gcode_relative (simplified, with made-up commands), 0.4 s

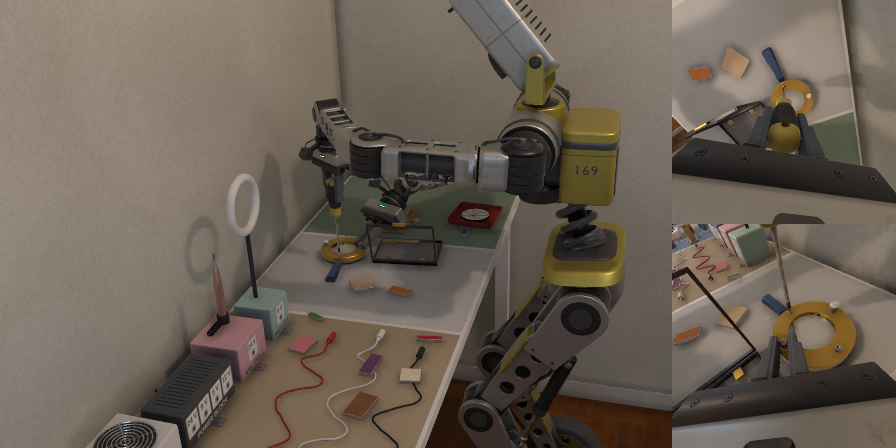R 478 -39 39, 39 78 -49, 90 -44 1, 13. L 522 15 192, 0 0 -100, 81 -59 0, 32. Base. Camera -142 1696 949, 33 -84 -42, -94 -33 -8

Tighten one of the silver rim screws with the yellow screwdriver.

T1 G91 G1 X0.0 Y0.0 Z0.0 A0.0 B0.0 C0.0 S0.0
T2 G91 G1 X-0.8 Y-0.1 Z-7.7 A0.0 B-0.4 C-12.7 S0.0
